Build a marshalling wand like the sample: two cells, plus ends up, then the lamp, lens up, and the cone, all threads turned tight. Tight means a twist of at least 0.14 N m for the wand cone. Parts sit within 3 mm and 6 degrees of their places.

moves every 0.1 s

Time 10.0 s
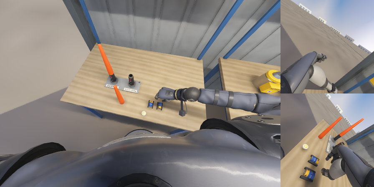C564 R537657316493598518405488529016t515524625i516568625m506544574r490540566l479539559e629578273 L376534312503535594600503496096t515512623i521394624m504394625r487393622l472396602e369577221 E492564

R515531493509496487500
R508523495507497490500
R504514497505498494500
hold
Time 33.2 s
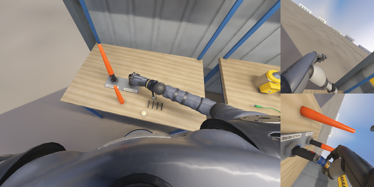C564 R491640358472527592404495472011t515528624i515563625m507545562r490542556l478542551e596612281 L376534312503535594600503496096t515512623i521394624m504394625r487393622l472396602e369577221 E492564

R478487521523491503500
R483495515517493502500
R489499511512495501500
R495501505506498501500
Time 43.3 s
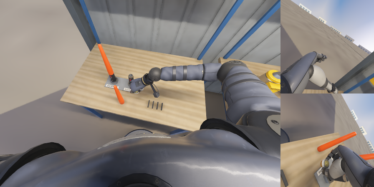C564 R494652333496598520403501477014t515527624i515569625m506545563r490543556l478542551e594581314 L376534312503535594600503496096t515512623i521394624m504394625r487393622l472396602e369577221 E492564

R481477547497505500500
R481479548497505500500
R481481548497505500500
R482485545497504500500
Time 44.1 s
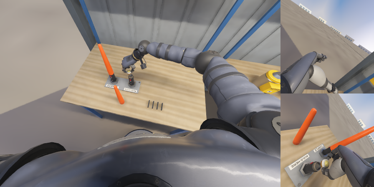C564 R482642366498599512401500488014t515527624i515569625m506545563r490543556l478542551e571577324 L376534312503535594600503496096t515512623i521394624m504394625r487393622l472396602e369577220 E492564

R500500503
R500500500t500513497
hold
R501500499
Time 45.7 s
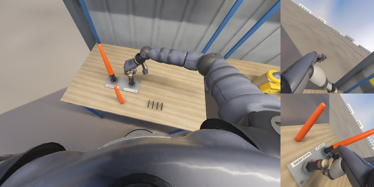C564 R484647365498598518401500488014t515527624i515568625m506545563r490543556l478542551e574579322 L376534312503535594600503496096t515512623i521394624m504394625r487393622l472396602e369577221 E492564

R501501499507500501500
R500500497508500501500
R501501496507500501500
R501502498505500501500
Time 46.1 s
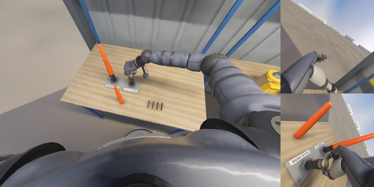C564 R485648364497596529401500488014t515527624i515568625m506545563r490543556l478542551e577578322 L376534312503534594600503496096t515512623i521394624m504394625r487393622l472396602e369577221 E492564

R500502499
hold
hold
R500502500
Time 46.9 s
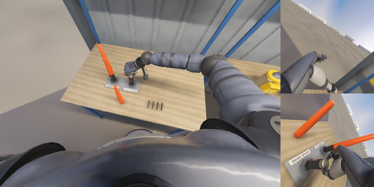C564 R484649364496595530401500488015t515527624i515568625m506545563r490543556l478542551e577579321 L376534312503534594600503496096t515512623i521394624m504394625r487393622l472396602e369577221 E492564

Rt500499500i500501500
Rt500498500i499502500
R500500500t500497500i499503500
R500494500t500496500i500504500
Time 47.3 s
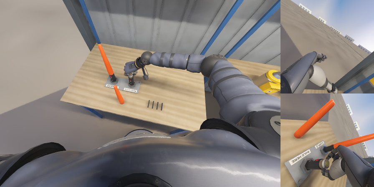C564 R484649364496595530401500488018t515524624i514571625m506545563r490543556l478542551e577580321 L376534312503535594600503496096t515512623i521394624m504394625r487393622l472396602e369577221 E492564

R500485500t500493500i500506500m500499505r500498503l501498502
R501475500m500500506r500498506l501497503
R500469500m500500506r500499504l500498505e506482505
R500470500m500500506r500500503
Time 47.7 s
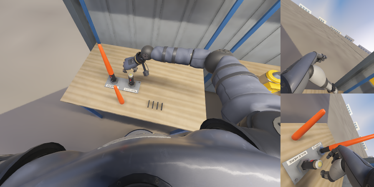C564 R484638364496595530401500488027t514518624i514577625m506544569r490541561l478539555e580575323 L376534312503534594600503496096t515512623i521394624m504394625r487393622l472396602e369577221 E492564

R500475500i501500500m500499505r500500502l500500503
R500485500
Rm500500502r500500502l501500502
Rr500500502
Rr500500502l501500502
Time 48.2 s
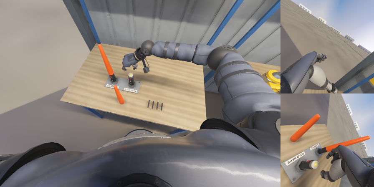C564 R484633364496595530401500488027t514517624i515576625m506543574r490541564l479539558e581571323 L376534312503535594600503496096t515512623i521394624m504394625r487393622l472396602e369577221 E492564

Rr500500502
Rt500497501i500504501m500500504l500500501
Rt500488502i503514502m499504522r500499501
Rt500478500i505520500m498525542
Rt501475498i506524498m500549544
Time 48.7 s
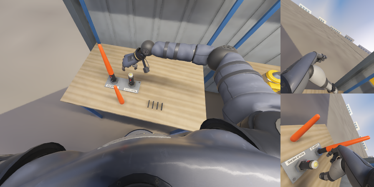C564 R484633364496595530401500488040t514510626i517586627m506544588r490541566l479539559e581571323 L376534312503535594600503496096t515512623i521394624m504394625r487393622l472396602e369577221 E492564

Rt501482497i506516497m501557528
Rm502537509
Rm501520500
hold
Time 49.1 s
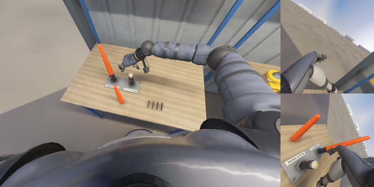C564 R484633364496595530401500488096t515488623i523601626m506602625r490540566l479539559e581571323 L376534312503535594600503496096t515512623i521394624m504394625r487393622l472396602e369577221 E492564

Rm500504500
hold
hold
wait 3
R496496491499499498500t500508501i500499500m500496500
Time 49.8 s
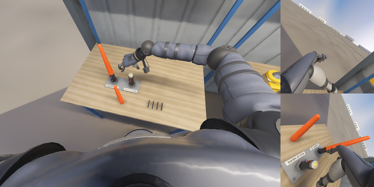C564 R484633363497596529401500488096t515488623i523601626m506606625r490540566l479539559e581571323 L376534312503535594600503496096t515512623i521394624m504394625r487393622l472396602e369577221 E492564

R491492481498498496500t500516501i500491500m500488500
R486487471496496495500t500515501m500488500
R482484464494495495500t500513500m500488500
R480481461493494496500t500513500i501494499m500488500e485488507
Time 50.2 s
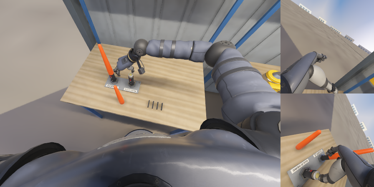C564 R478627350501597523402506482071t515506624i523592626m506592625r490540566l479539559e577568325 L376534312503534594600503496096t515512623i521394624m504394625r487393622l472396602e369577221 E492564

R480480461492494497500t500514500i500491499m500488500e483488507
R480479462491493498500t500512500i500490500m500488500
R480478463491493499500t500503500i500489500m500488500
R482479466491493500500t500502500i500489500m500495500
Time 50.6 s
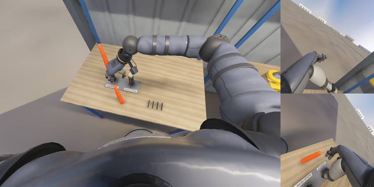C564 R469618333502599511404505471045t515518624i524579626m506577625r490540566l479539559e570564328 L376534312503535594600503496096t515512623i521394624m504394625r487393622l472396602e369577221 E492564

R485484471491493501500t500502500i500495500m500495500
R490493479492494501500i500496500
R494502487494496501500
R497504494497498501500t500506499i500495499m500495499r500500498l500501498
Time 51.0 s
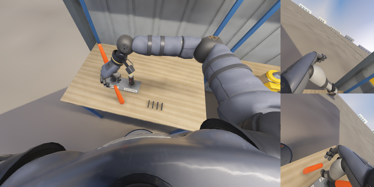C564 R465616325501600501407501463038t515520624i524573626m506574625r490540566l479539559e565565328 L376534312503534594600503496096t515512623i521394624m504394625r487393622l472396602e369577221 E492564

Rt499500500i500499500m500499500r500500501l501500500
Ri500501500r500500501l500500501
hold
Rt500499500i500501500m500501500
R500504501
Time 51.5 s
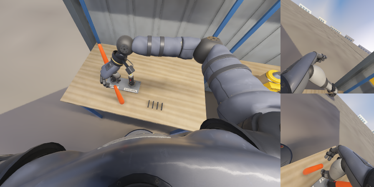C564 R465616325500600501407500463038t515520624i524573625m506573625r490540566l478539560e565566328 L376534312503534594600503496096t515512623i521394624m504394625r487393622l472396602e369577221 E492564

R500509501499499500500
R500515501
R500518501
R500518501e500507498
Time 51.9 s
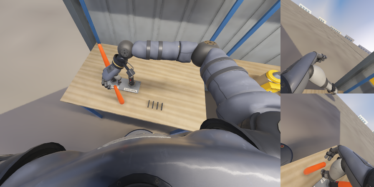C564 R465623325500600500407500462038t515520624i524573625m506573625r490540566l478539560e564569327 L376534312503535594600503496096t515512623i521394624m504394625r487393622l472396602e369577221 E492564

R500517500e499506498
R500517500e499507498
R500516500t500503500i500497500m500497500
R500515500t500505500i500498500m500498500r500500499l501500499
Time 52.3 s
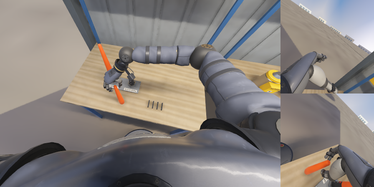C564 R465629325500600500407500462037t515521624i524573625m506573625r490540566l478539560e564572326 L376534312503535594600503496096t515512623i521394624m504394625r487393622l472396602e369577221 E492564

R501513500t500503500i500498500m500498500r500500499l501500500
R501510500t500504500i500498500m500498500l500500499
R500506500t500499500i500499500m500499500r500500501l500500501
Rl500500501
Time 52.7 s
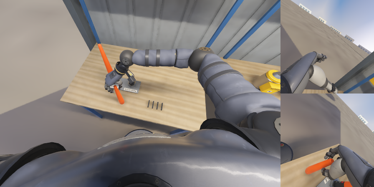C564 R465634325500600500407500462030t515524624i524570625m506570625r490540566l479539560e563575326 L376534312503535594600503496096t515512623i521394624m504394625r487393622l472396602e369577221 E492564

Rl501500500
Rt500504500i500496500m500496500
Ri500495500m500495500l500500499
Rt500505500i500495500
Rt500504500i500495500m500495500
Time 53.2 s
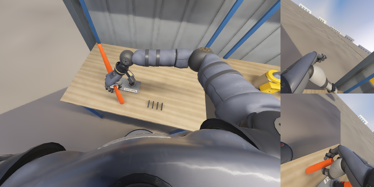C564 R465634325500600500407500462023t515528624i524566625m506565625r490540567l479539559e563575326 L376534312503535594600503496096t515512623i521394624m504394625r487393622l472396602e369577221 E492564

Rt500504500i500495500m500495500
Rt500504500i500495500m500495500
Rt500499500i500499500m500495500
Rm500495500
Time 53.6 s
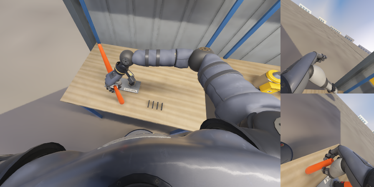C564 R465634325500600500407500462017t515528625i524562626m506559625r490540567l479539559e563575326 L376534312503535594600503496096t515512623i521394624m504394625r487393622l472396602e369577221 E492564

Rm500495500
Rt500503499i500498499m500500499r500500499
Rt501509498i499496499m500499499r500500498
Rt501510498i499496499r500500497l501500497
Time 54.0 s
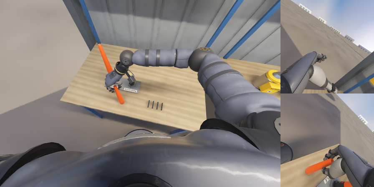C564 R465634325500600500407500462015t515529624i524562625m506558625r490540565l479539559e563575326 L376534312503535594600503496096t515512623i521394624m504394625r487393622l472396602e369577221 E492564

Rt501510498i499495499m500497499r500500497
R500497500i499494498m500496498r500500497
R500494500t500510498i499493498m500495498r500500497l500500497
R500489500r500500497
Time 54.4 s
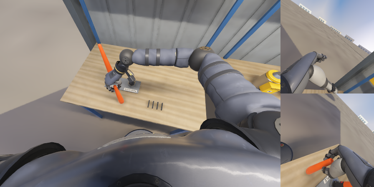C564 R465632325500600500407500462014t515530624i524562625m506558625r490540562l479539555e563574326 L376534312503535594600503496096t515512623i521394624m504394625r487393622l472396602e369577221 E492564

R501486499m500496498r500500497
R501486500t501510497r500500497l501501498
R500489500t501512497l501501498
R500493500t501513496i499493498m499495498r500501498l500501498
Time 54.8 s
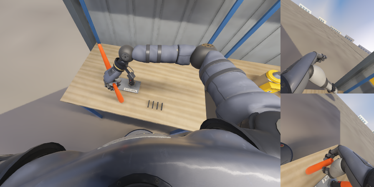C564 R465627325500600500407500462014t515530624i524562625m506558625r491540558l479540553e564572327 L376534312503534594600503496096t515512623i521394624m504394625r487393622l472396602e369577221 E492564

Rt501514496i499492498
Rr499501499
Ri499491497m500494497r499501499l500501499
R500498500t502513496
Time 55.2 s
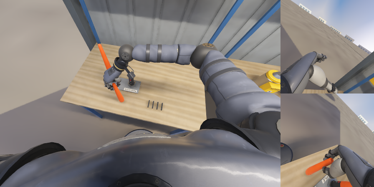C564 R465626325500600500407500462013t514531624i524561626m506557625r490541557l478541552e564572327 L376534312503535594600503496096t515512623i521394624m504394625r487393622l472396602e369577221 E492564

R502488502501499501500
R506476505503499503500t502514496m500495498r500501499e510486503
R514465512504499504500e519480503
R520458518505499504500
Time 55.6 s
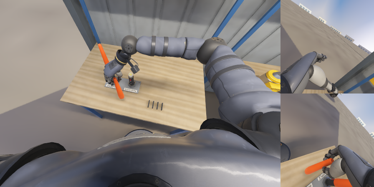C564 R468617328497600503408498461013t514531624i525561625m506557625r490542556l478541551e569566327 L376534312503535594600503496096t515512623i521394624m504394625r487393622l472396602e369577221 E492564

R524455522506499504500
R525457525507500504500
R524463526506501504500
R521470525505501503500
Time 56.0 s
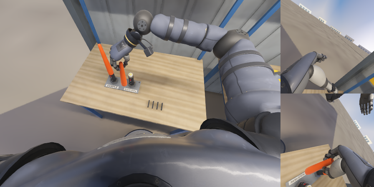C564 R479597340490599514408496461013t514531624i525561625m506557625r490542556l478541551e580559327 L376534312503534594600503496096t515512623i521394624m504394625r487393622l472396602e369577221 E492564

R518481521504501501500
R514492517503501501500
R508498510e507496498
hold
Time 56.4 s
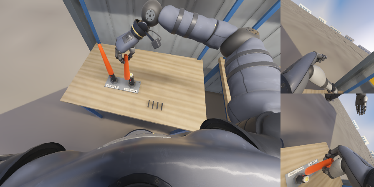C564 R484594346488598517408496462013t514531624i525561625m506557625r490542556l478541551e584557325 L376534312503534594600503496096t515512623i521394624m504394625r487393622l472396602e369577221 E492564

hold
hold
Rt503514496i498491497r500501499
R500500500
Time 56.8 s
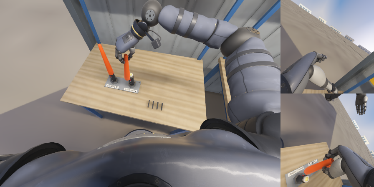C564 R484594346488598517408496462013t515531624i524561625m506557625r490542556l478541551e585556325 L376534312503535594600503496096t515512623i521394624m504394625r487393622l472396602e369577221 E492564

R503500505
R506500510500501500500
R508501514
R509501515
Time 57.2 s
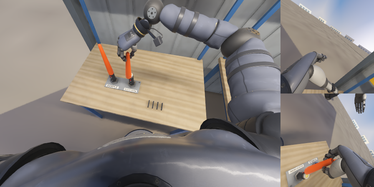C564 R486594350489598517407496463013t515531624i524561625m506557625r490543556l478541551e585557325 L376534312503535594600503496096t515512623i521394624m504394625r487393622l472396602e369577221 E492564

R509502515501500499500
R508502512
R504503506
R501505502
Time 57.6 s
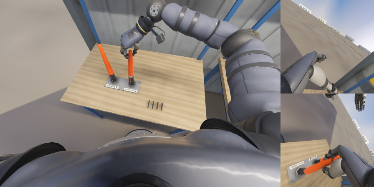C564 R489595355490598518407497463013t515531624i524561625m506557625r490543556l478541551e585557325 L376534312503535594600503496096t515512623i521394624m504394625r487393622l472396602e369577221 E492564

R500506500
R500505500
R499503502
R498502503t502510498i498493498m500498499l500501500
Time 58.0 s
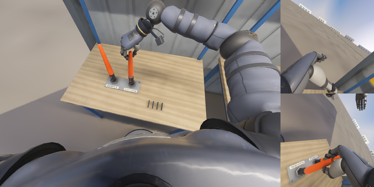C564 R488597355490598518407497463013t515531624i524561625m506557625r490543556l478541551e585558325 L376534312503535594600503496096t515512623i521394624m504394625r487393622l472396602e369577221 E492564

R498501504
R497501504
R496501504498500499500t502510497
R496502505497500498500
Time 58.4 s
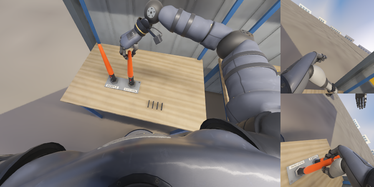C564 R487598357491598516407497463014t515530625i524562626m506557625r490543556l478542551e583559326 L376534312503535594600503496096t515512623i521394624m504394625r487393622l472396602e369577221 E492564

R498501505497500498500
R499501502497500498500
R499502501498500499500
R499503501498500499500
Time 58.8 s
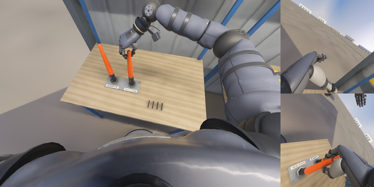C564 R486599358493599512407498463014t516530624i524562626m506557625r490543556l478542551e580559326 L376534312503535594600503496096t515512623i521394624m504394625r487393622l472396602e369577221 E492564

R499504503498500499500
R497505506498500498500t501511497i499492497
R494505511495500497500t501512497i499491497m500497499
R493506516493500495500t501514496i498490497m500496499
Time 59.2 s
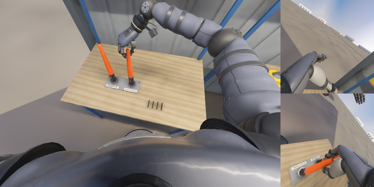C564 R485599361495600508407499463013t515530624i524561625m506557625r490543556l478542551e574559328 L376534312503534594600503496096t515512623i521394624m504394625r487393622l472396602e369577221 E492564

R493507515493500495500
R495507511495500496500m500496498
R498507505497500498500
hold
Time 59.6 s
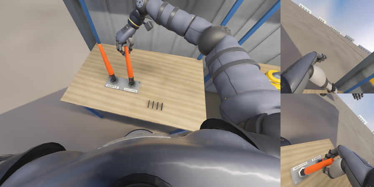C564 R483600365500600500407500463013t515531624i523561625m506557625r490543556l478542551e566557330 L376534312503534594600503496096t515512623i521394624m504394625r487393622l472396602e369577221 E492564

R502506500
hold
hold
R500502500
